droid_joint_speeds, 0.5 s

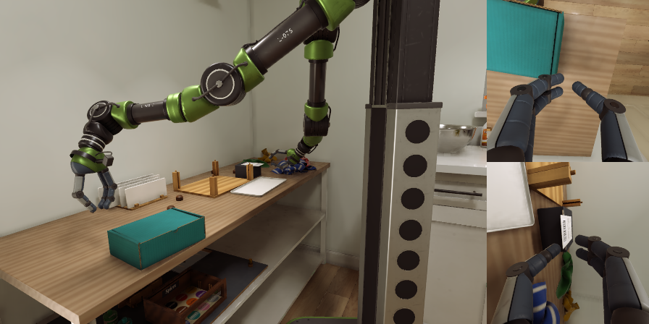R joints 95 12 67 39 -75 -89, 243 -718 103, 94 -25 -21, 20 -6 98, 22, tips 0 -20 145, 12 19 147, -12 19 147. L joints -7 48 36 -40 -76 -108, 727 220 164, -11 6 -99, 48 88 0, 12, tips 0 15 146, 12 -14 147, -12 -14 146. Torso joints 701. Base. Camera 288 951 407, 7 -98 -18, -100 -7 -3

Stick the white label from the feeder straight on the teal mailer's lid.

[-0.01, 0.04, -0.11, 0.07, 0.06, -0.06, 0.83, 0.000, 0.000, 0.000, 0.000, 0.000, 0.000, 0.000, 0.000, 0.000, -0.01, 0.00, 0.01, -0.01, -0.01, 0.00, 0.90, 0.000, 0.000, 0.000, 0.000, 0.000, 0.000, 0.000, 0.000, 0.000, 0.000, 0.000, -0.018, 0.024]
